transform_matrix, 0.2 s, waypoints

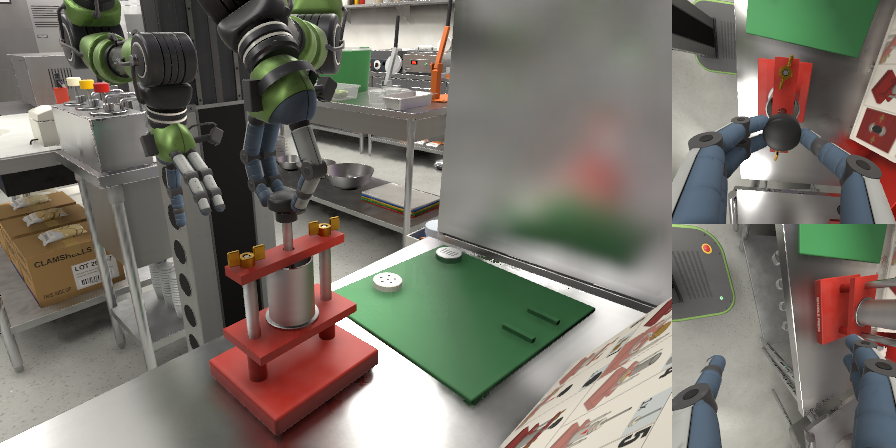R 223 -225 1038, 43 -1 -90, 90 -3 43, 126, tips 0 -75 146, 12 74 147, -12 74 147. L 480 -227 1129, 0 0 -100, 100 3 0, 30, tips 0 23 144, 12 -24 146, -12 -24 146. Camera 897 -526 1307, -68 62 -39, 67 74 -1
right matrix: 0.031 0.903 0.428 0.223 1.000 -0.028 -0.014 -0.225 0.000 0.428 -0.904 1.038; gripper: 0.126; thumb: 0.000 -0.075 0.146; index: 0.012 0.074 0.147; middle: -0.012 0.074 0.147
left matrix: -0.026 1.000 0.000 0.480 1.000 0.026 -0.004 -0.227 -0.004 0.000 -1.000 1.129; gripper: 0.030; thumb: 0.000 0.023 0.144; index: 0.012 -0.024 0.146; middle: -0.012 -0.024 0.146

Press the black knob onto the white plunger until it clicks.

right matrix: 0.031 0.904 0.427 0.223 1.000 -0.028 -0.014 -0.225 -0.001 0.427 -0.904 1.038
left matrix: -0.027 1.000 -0.003 0.479 1.000 0.027 -0.001 -0.225 -0.001 -0.003 -1.000 1.117; gripper: 0.015; thumb: 0.000 -0.013 0.125; index: 0.012 0.007 0.132; middle: -0.012 0.007 0.132
